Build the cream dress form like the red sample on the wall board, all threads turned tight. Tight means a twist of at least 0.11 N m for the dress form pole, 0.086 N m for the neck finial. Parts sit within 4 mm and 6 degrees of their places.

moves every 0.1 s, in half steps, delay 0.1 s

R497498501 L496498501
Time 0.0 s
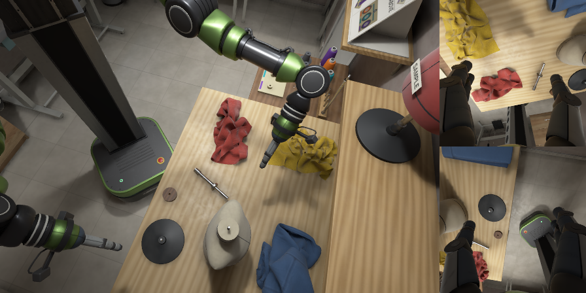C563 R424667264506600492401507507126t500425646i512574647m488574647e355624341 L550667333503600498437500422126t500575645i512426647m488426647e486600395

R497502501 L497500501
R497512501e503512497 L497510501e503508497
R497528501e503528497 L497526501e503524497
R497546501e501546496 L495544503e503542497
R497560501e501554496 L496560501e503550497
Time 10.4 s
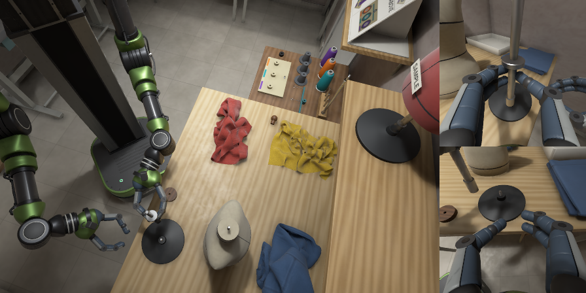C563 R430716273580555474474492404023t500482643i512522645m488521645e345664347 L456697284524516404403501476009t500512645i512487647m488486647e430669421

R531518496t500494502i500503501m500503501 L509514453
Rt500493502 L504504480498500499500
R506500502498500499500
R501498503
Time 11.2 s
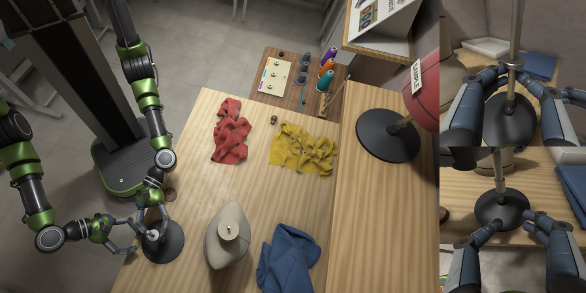C563 R437721271581553475477490403033t500474645i512525646m488524646e349661341 L458701273523513404403502477009t500512645i512487647m488487647e434666409

hold
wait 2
L499502502
L501506503501500503500
L501510503
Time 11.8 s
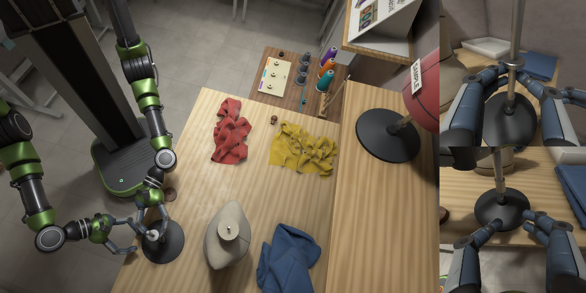C563 R437721271581553475477490403033t500474645i512525646m488524646e349661341 L458701273523513404403502477009t500512645i512487647m488487647e434666409

R499496504 L501514504
L501518504
L501520504
R499498502 L499518502
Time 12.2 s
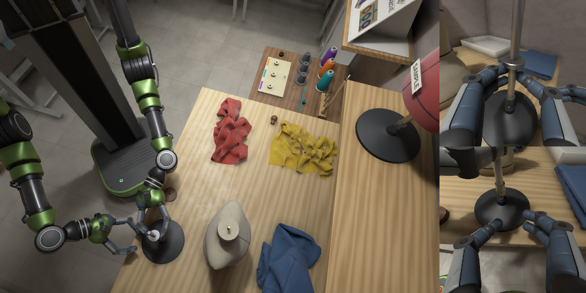C563 R437721272581553475477490403033t500474645i512525646m488524646e349661341 L458703273523514404403501477009t500512645i512487647m488487647e434666408

L499514502
hold
hold
hold
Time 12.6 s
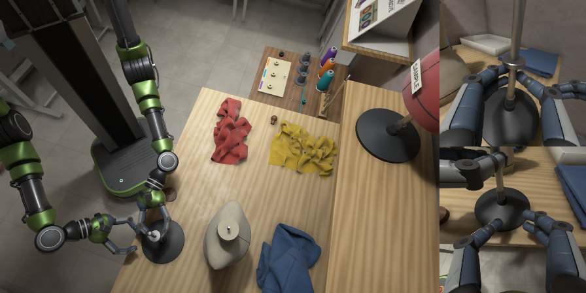C563 R437721272581553475477490403033t500474645i512525646m488524646e349661341 L458706273523514404403501477009t500513645i512487646m488487647e435665407

hold
R509500499 L499502502t500494498i500505498m500506498
R520502496 Lt500499500i500501500m500501500
R540508492 Lt500502500i500498500m500498500
R554516489 L501500504t500503500i500497500m500497500
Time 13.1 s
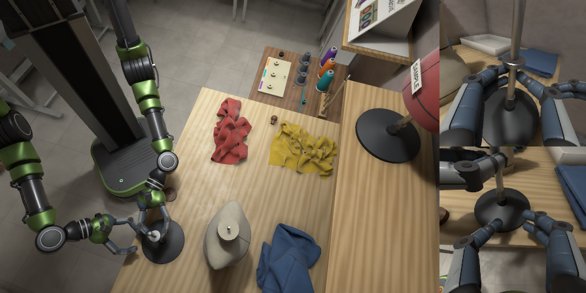C563 R438721271581553475477490403033t500474645i512525646m488524646e350660340 L458706273523514404403501477010t500513646i512487647m488486647e435665407

R555522487 L497492516498500499500t500504500i500496500m500496500
R545528492 L495480528492500499500t500508500i500493500m500493500
R528530497 L494466530485500499500t500513500i500488500m500488500
R515528501 L496456526482500498500
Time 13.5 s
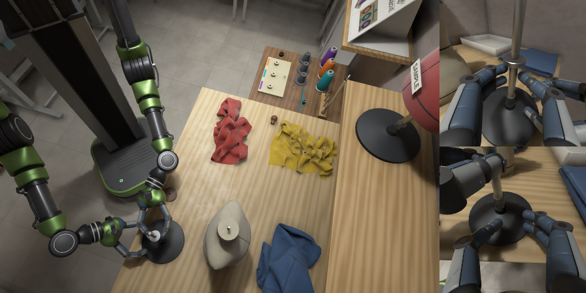C563 R446724269581553475477490403033t500474645i512525646m488524646e356655333 L458705275523513404403501477019t500518646i512482647m488482647e434666408

R506522502 L497462514484500499500
R500516500
R499516502 L499490502
Rt500499501
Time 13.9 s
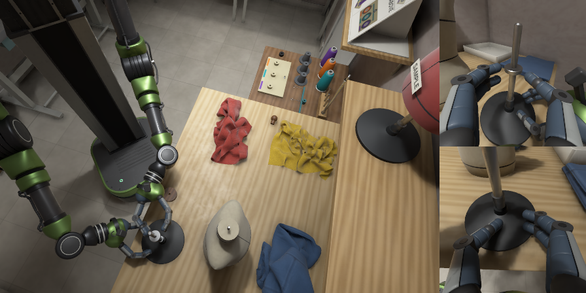C563 R448727269582552476478490403033t500475645i512525646m488524646e360651329 L457700278523505403403500477040t500529646i512473647m488472647e433667412

hold
Rt500498501
hold
Rt500498502
R499514502
Rt500497502m500501500
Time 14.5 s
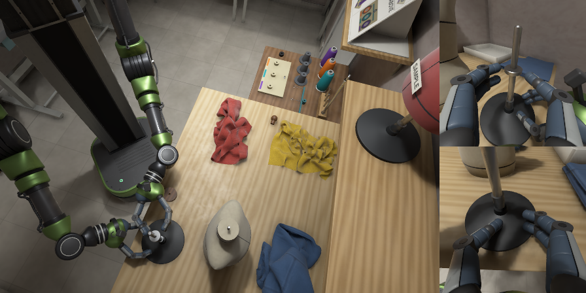C563 R448727269582552476478491403033t500475645i512525646m488524646e360650327 L457699278523504403403500477040t500529646i512472647m488472647e433667412

L501500498
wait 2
L503500499
hold
Rt500497502
hold
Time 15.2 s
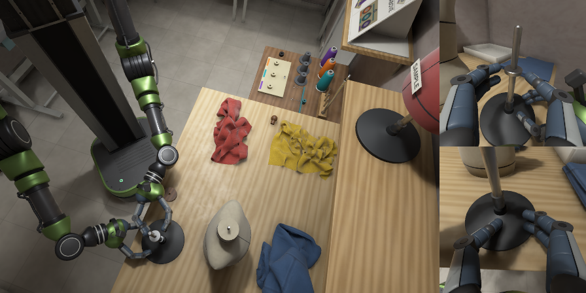C563 R448727269582552477478491403033t500474645i512525646m488525646e360650327 L457699278523504403403500477040t500529646i512472647m488472647e433667411

hold
Rt500496501 L513502456499502497500
L528506416
L552506395
L567506406
